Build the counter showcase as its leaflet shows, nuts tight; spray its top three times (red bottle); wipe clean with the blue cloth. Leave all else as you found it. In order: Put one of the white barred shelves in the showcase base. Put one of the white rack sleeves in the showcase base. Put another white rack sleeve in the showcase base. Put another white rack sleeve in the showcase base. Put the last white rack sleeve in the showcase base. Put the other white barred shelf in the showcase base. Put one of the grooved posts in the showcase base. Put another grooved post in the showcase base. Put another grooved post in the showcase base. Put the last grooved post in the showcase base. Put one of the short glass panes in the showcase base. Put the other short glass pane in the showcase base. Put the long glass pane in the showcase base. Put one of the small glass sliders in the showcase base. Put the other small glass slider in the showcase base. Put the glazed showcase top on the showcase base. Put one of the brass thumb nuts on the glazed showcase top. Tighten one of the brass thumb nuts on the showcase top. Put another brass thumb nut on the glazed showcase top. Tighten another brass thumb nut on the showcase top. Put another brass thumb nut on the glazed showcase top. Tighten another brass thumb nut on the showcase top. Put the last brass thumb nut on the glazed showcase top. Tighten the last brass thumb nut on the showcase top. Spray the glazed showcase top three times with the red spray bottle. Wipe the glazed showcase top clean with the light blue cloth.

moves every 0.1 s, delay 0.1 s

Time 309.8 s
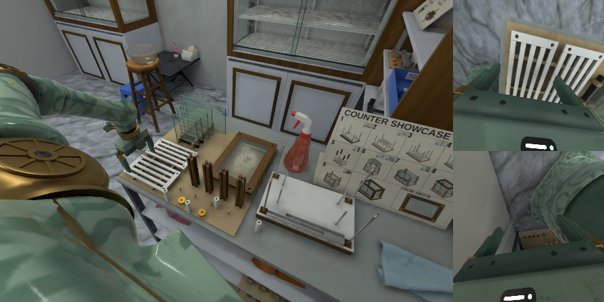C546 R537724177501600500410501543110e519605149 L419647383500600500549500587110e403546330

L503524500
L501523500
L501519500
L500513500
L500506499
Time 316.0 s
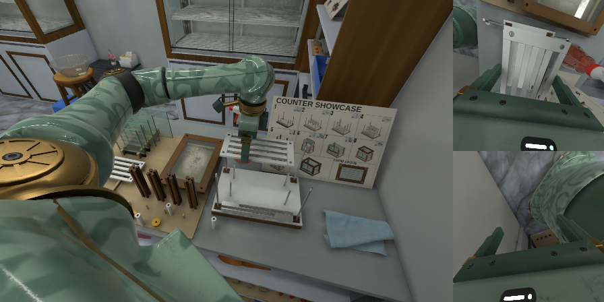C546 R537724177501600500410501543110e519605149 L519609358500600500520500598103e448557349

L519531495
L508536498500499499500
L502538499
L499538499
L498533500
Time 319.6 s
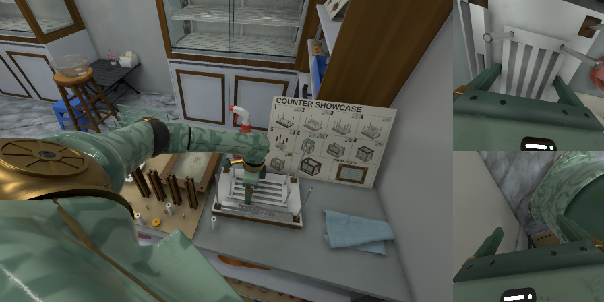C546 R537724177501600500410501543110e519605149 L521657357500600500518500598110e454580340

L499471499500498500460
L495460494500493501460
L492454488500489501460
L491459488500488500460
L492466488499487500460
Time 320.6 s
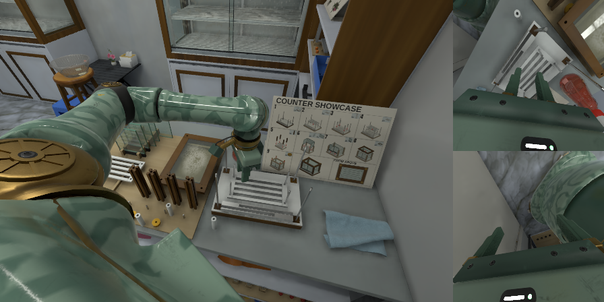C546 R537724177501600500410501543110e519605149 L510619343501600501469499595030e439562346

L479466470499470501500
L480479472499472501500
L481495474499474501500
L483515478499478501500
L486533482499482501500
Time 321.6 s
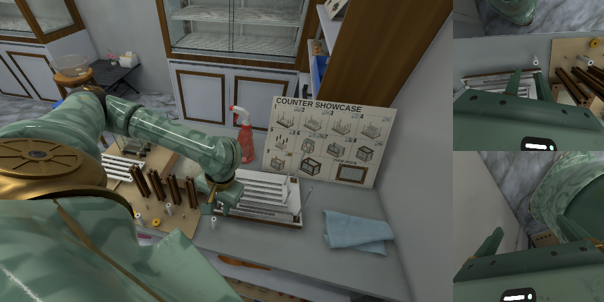C546 R537723177501600500410501543110e519605149 L495634322499600500413499550030e427562342

L500525500
L500513500501500500500
hold
hold
hold
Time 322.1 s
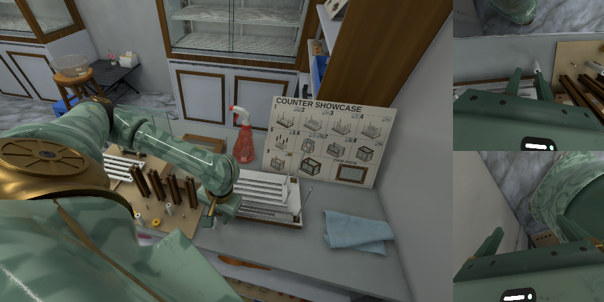C546 R537724177501600500410501543110e519605149 L494643322499600500413499549030e428567341

hold
hold
L501499501
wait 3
L492503504
L484509508499500499500
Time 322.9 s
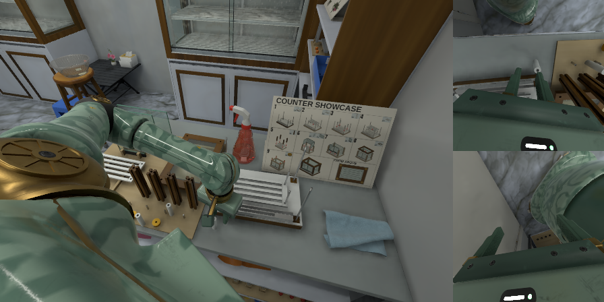C546 R537724177501600500410501543110e519605149 L495643322500600500413499549030e428567341

L487517507
L493523503
L498521501
L500515500
L500507499
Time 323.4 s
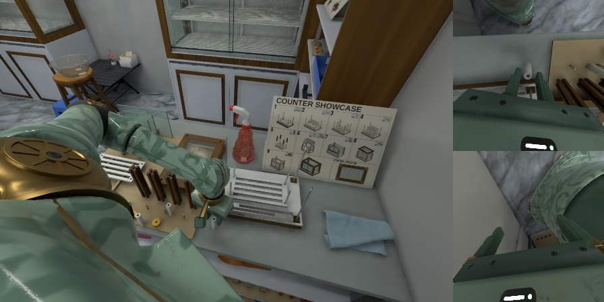C546 R537724177501600500410501543110e519605149 L490653325500600499413501549030e425569339

hold
hold
L500500500501500500480
hold
hold
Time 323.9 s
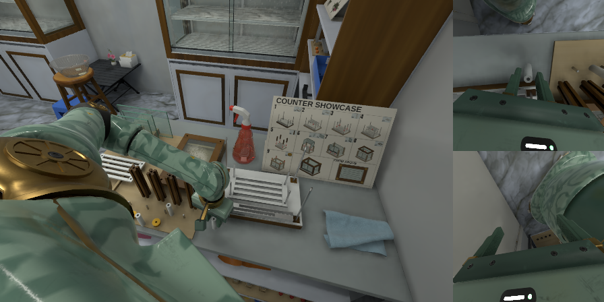C546 R537724177501600500410501543110e519605149 L490655325500600500413500549019e425569339

hold
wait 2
L500487500
L501473501
L501461501
L502454501499502500500
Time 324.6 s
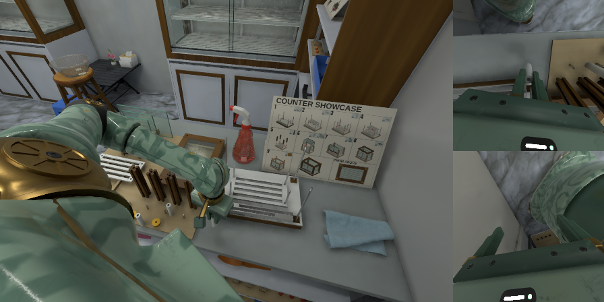C546 R537724177501600500410501543110e519605149 L490649325501600500413500549014e424566339

L510455505499513500500
L519461510499525500500
L526474514500533501500
L529486516500537501500
L530492516500539500500
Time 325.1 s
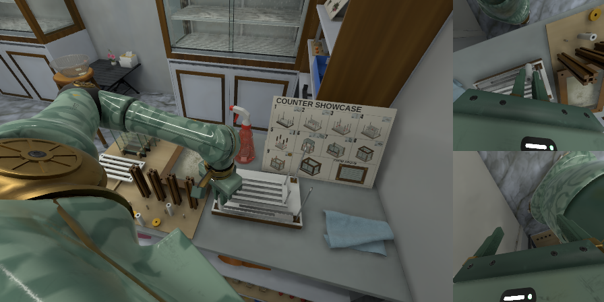C546 R537724178501600500410501543110e519605149 L497628329501600500434501575014e427560343

L529493516500539499500
L529493516500539499500
L529494516500539499500
L529494517500539500500
L530493517500540500500
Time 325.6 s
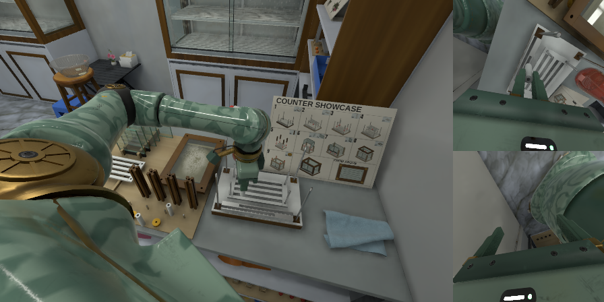C546 R537724177501600500410501543110e519605149 L513624338500600499503501600014e441563346

L529494515500540499500
L529494516501539499500
L529494516501539499500
L529494516500539499500
L529493516500539499500
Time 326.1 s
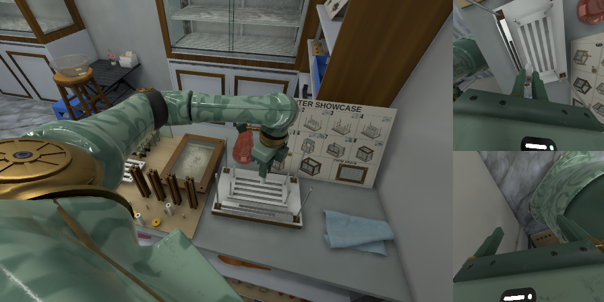C546 R537724177501600500410501543110e519605149 L529620347499600499571501570014e457565347

L529493516501539499500
L529494516501539499500
L529495516501539499500
L528499516501538499500
L524505515501534499500
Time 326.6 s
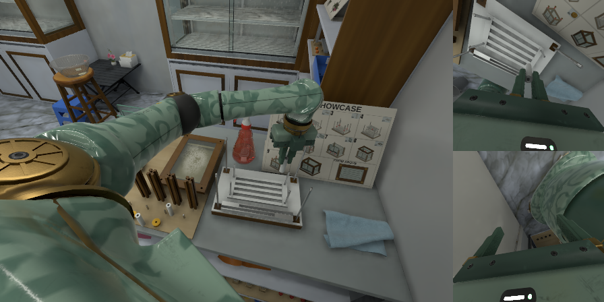C546 R537724177501600500410501543110e519605149 L547617356499600499600501495014e478567343

L515514509501521499500
L505519503501508499500
L500513501
hold
hold
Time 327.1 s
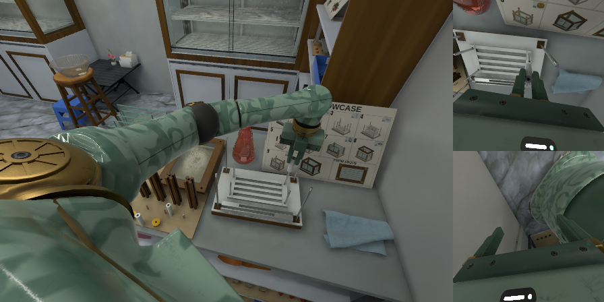C546 R537724177501600500410501543110e519605149 L553624359500600499595500469014e483570340

hold
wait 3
L499500499
hold
hold
hold
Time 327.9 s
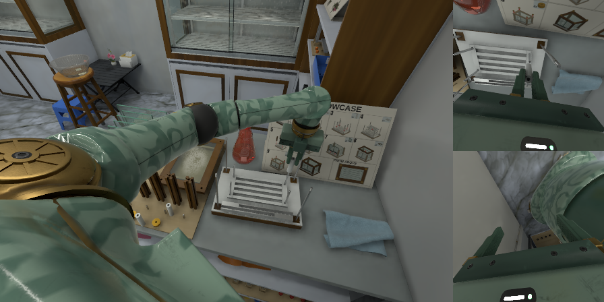C546 R537724177501600500410501543110e519605149 L552624359500600500595500469014e483570340

L502503503
L504506506501500499500
L503506505
L500505502
L499504500
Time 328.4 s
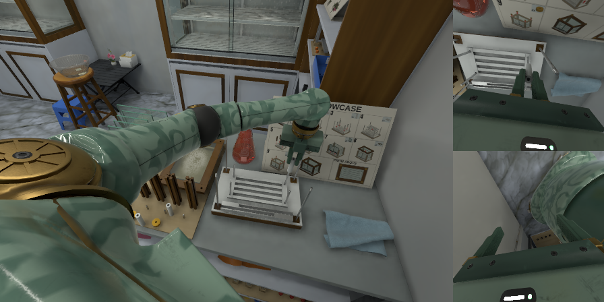C546 R537724177501600500410501543110e519605149 L554626361501600500595499469014e484571339

L500505500
L500513500
L500521500
L500526500
L500528500
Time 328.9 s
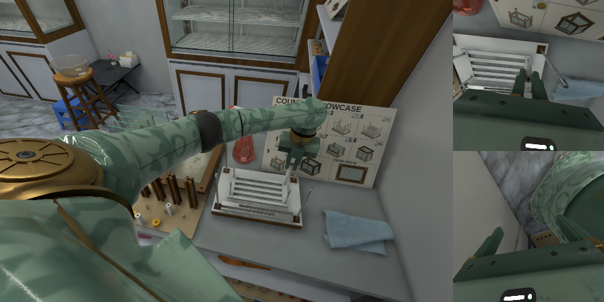C546 R537724177501600500410501543110e519605149 L554635361501600500595499469014e485574337

L500525500
L500519500
L500513500
L500507500
L500503500
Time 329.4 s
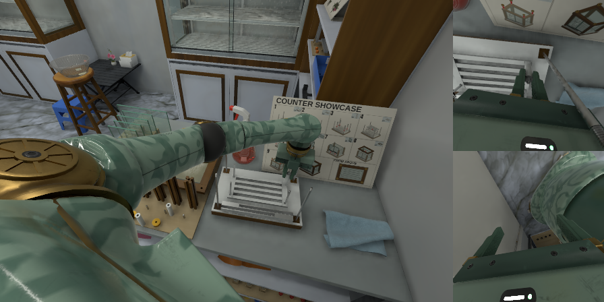C546 R537724177501600500410501543110e519605149 L554645361501600500595499469014e487578334

hold
hold
hold
Le500492504
Le500486508
L500499501e501485508
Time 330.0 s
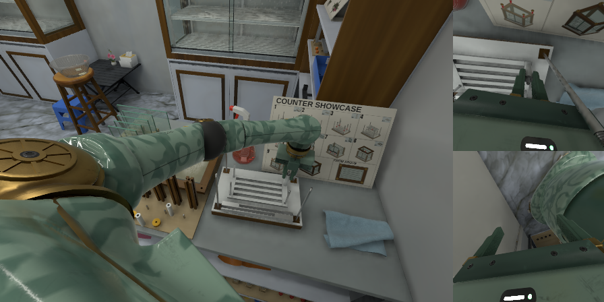C546 R537724177501600500410501543110e519605149 L554645361501600500595499469014e487577335

Le501485507
L500499501e502484506
Le503484505
L500499502
hold
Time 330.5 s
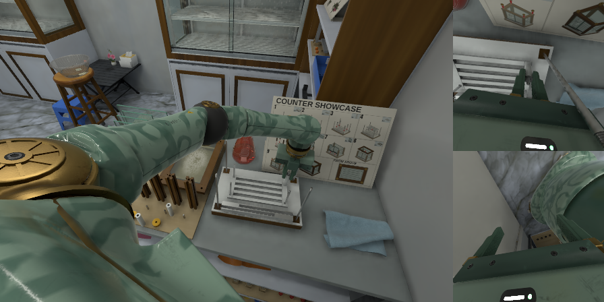C546 R537724178501600500410501543110e519605149 L554646361501600500595499469014e488569338

hold
L500499502501500500516
hold
hold
hold
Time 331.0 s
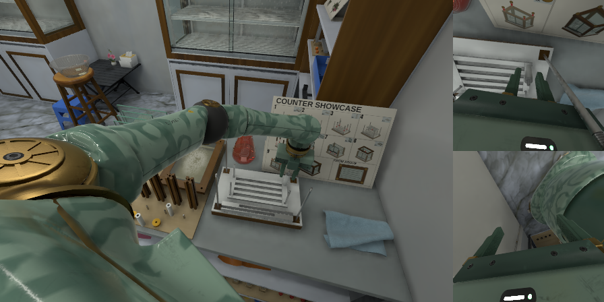C546 R537724177501600500410501543110e519605149 L554645361501600500595500469030e488568338

L500496499
L500484499e496489506
L500472500e493482510
L497465500
L493465498499500500500
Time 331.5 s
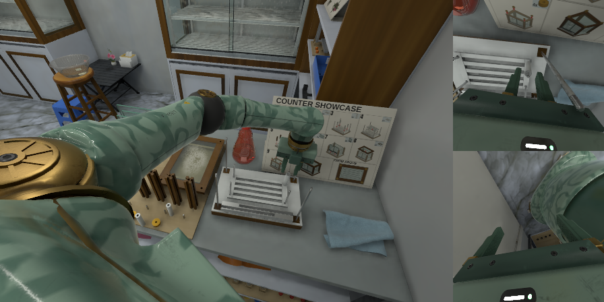C546 R537723177501600500410501543110e519605149 L553634361501600501595499469030e485561342

L483473496
L472481493
L461483491499499501500
L454482489
L451483488499499501500
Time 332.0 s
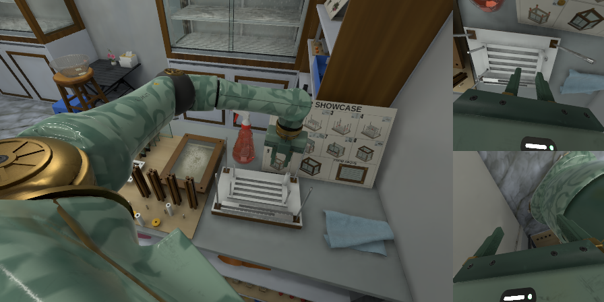C546 R537723177501600500410501543110e519605149 L539623358501600501595499470030e471556348

L451483488499499501500
L452482489499499501500
L451482489499499501500
L451482488
L452482488499499501500
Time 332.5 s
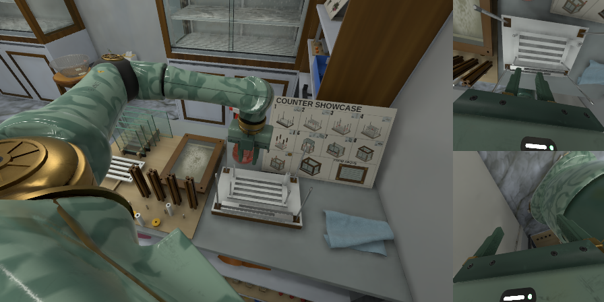C546 R537723177501600500410501543110e519605149 L510612351501600501596499471030e438548348

L452484488
L454486489499499501500
L461491491
L466498492
L463504491499499501500
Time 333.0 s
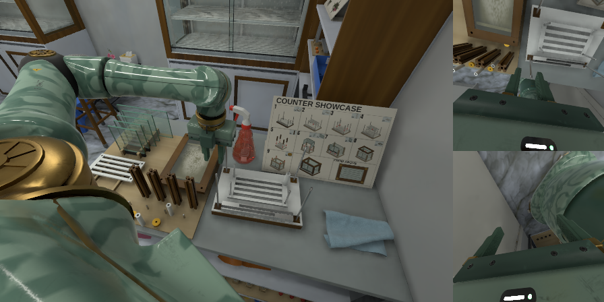C546 R537723177501600500410501543110e519605149 L487607346501600501596500472030e415544339

L458507490
L453511489
L452515489499499500500
L452516488e465492462
L454518489500499501500e469494462
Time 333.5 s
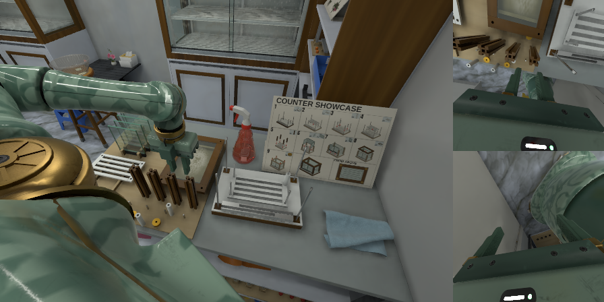C546 R537723177501600500410501543110e519605149 L464613341500600499597500474030e398541326

L461527491e479497471
L470537492
L481544495
L490544498
L496535499
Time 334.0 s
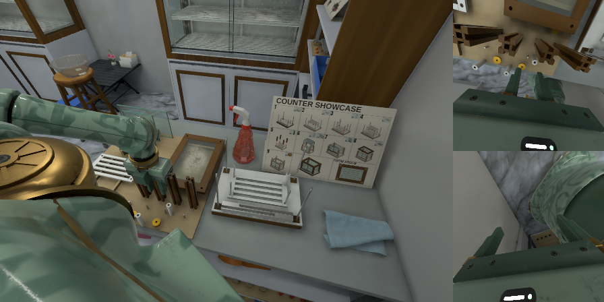C546 R537724178501600500410501543110e519605149 L448632337500600499597500475030e390540314

L498523499
L499510500
L500502500
hold
hold
hold
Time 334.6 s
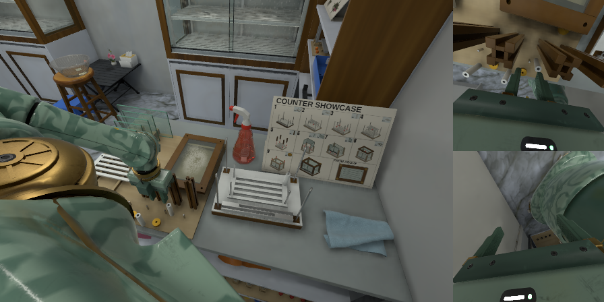C546 R537724177501600500410501543110e519605149 L447641337500600499597500475030e393542319

L502500500
L510504499
L517509498501499500500
L514517498
L507524499
L502522499
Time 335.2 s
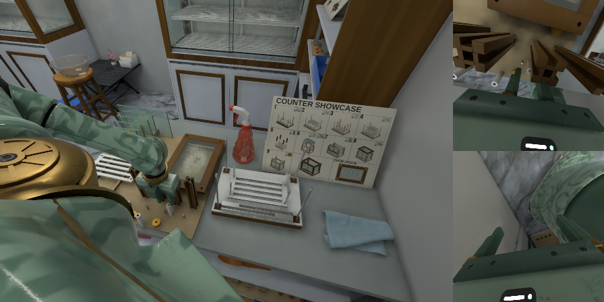C546 R537724177501600500410501543110e519605149 L452645336500600500597500476030e398544325

L500515499
L500507499
hold
hold
L500499500500501500480
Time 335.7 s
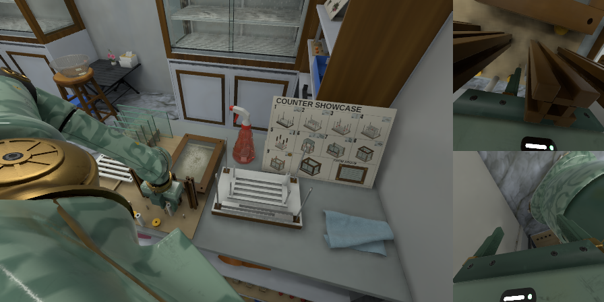C546 R537724177501600500410501543110e519605149 L453653336500600500597500476030e402547330

hold
hold
hold
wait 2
L500487500
L501473501500499500500
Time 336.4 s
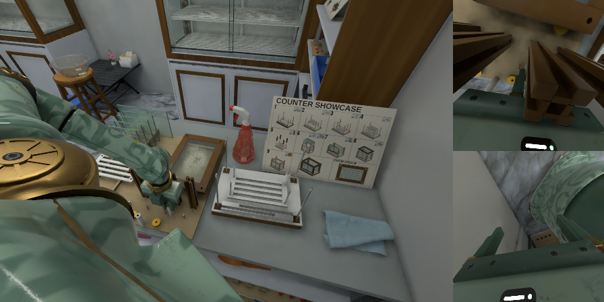C546 R537724177501600500410501543110e519605149 L453652336500600500597500475015e402546329

L502461501500498500500
L504452501500498500500
L507447502499497500500e482493479
L508446504499496500500
L510447505499495500500
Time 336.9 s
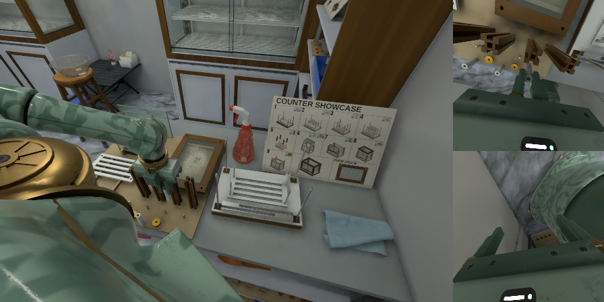C546 R537724178501600500410501543110e519605149 L455627338501600501598500479015e393541319

L513450507499493500500
L525463514499485501500
L538479522500477501500
L546491526500472501500
L547498526500471500500
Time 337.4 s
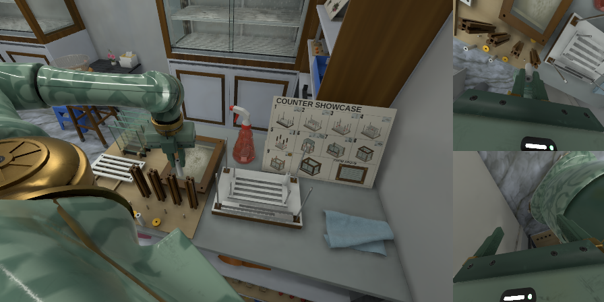C546 R537724178501600500410501543110e519605149 L469607345500600500600500508015e397541325

L541501521501474500500
L535502516501477500500
L536502515501475500500e533503521
L541503516501470500500e538501521
L546504515501465500500e543500520
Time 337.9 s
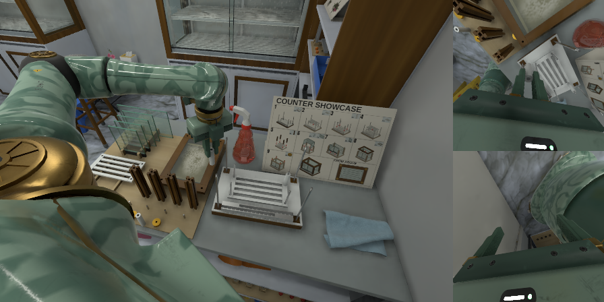C546 R537724177501600500410501543110e519605149 L491608356499600500583501556015e419545341

L549505513501461500500
L549505513501460500500
L547505511501460499500
L544505505502460499500
L540505500502460500500
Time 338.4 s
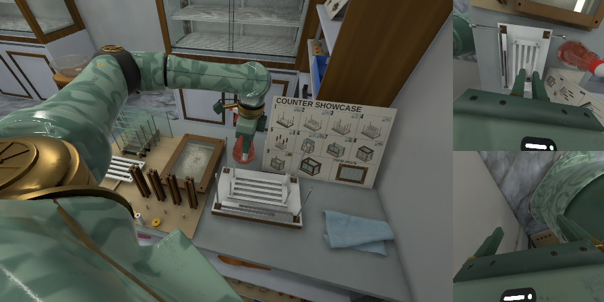C546 R537724177501600500410501543110e519605149 L517611362499600499523501597015e444545350

L538504496501460500500
L536505493501459499500
L534505489501459499500
L531505486501460499500
L528504481501460499500
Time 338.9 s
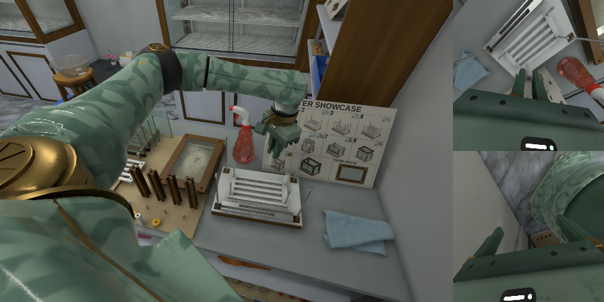C546 R537724177501600500410501543110e519605149 L537614358499600500448500585015e466545350

L525505476500460499500
L523506474500460499500e526492494
L520508475500462500500e525493493
L513515483500476500500e515504495
L505519493500490499500e506511498
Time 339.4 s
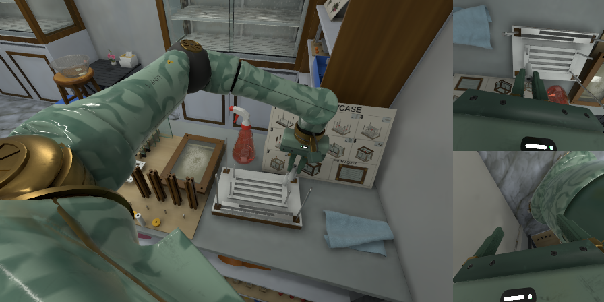C546 R537724178501600500410501543110e519605149 L550619345499600500404499529015e480542347

L500513499
hold
hold
hold
L499502496
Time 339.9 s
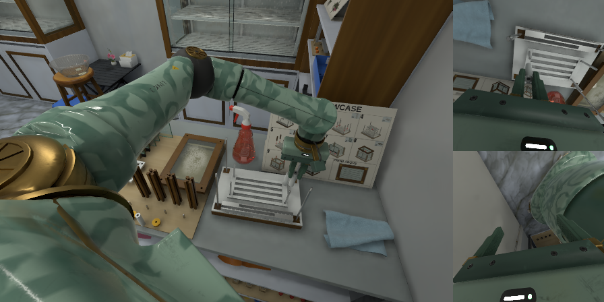C546 R537723177501600500410501543110e519605149 L551623344500600500403500525015e482545346

L498505492
L498505491
L498504493501501500500
L499504496
L499504499
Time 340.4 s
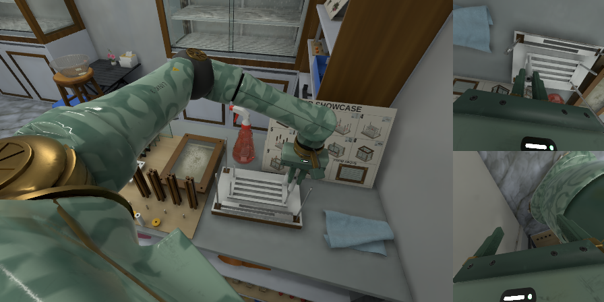C546 R537723177501600500410501543110e519605149 L550625340500600501403500526015e482545346

L499505500
L500506500
L500512500
L500520500
L500527499
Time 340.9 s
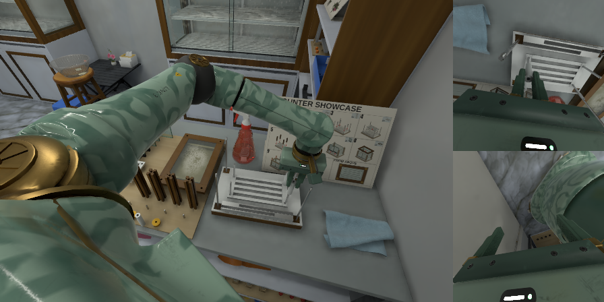C546 R537723177501600500410501543110e519605149 L550630340500600500403500525015e482548346

L500528500
L500524500
L499519500
L499513500
L500507500
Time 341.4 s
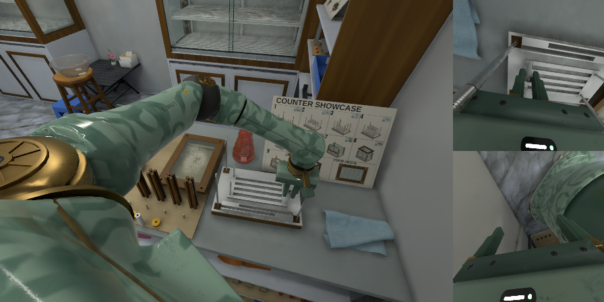C546 R537723177501600500410501543110e519605149 L550644340500600500403500525015e484556344

L500503500
hold
L500500500
hold
L500500500500500500515
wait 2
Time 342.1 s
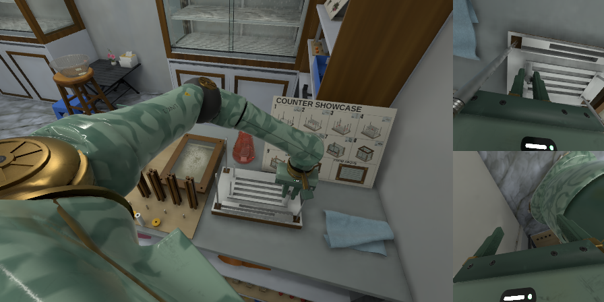C546 R537723177501600500410501543110e519605149 L550645340500600500403500525030e485558343

hold
L500498499
L500488500
L500477500
L500467500
L500460499
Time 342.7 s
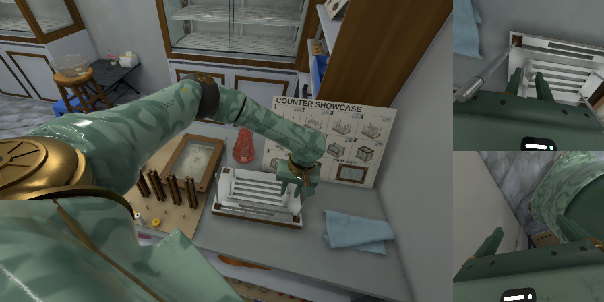C546 R537723177501600500410501543110e519605149 L550640340500600501403500525030e484555344

L500456499
L501456500
L501458500e495473502
L500461499e496475501
L500470500e498481500
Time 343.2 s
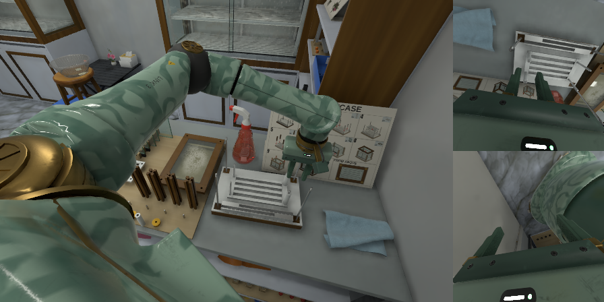C546 R537724177501600500410501543110e519605149 L550617340501600501403501526030e480541347

L500480500
L500490500499500500500
L500496500
hold
hold
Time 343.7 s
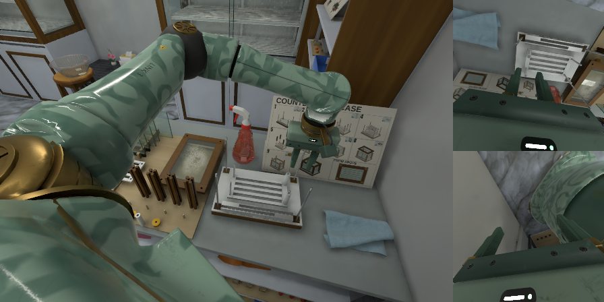C546 R537723177501600500410501543110e519605149 L550607340501600500403501526030e479535347

B500500501
B500505510
L500500500 B500513527
B500520543
B500525554
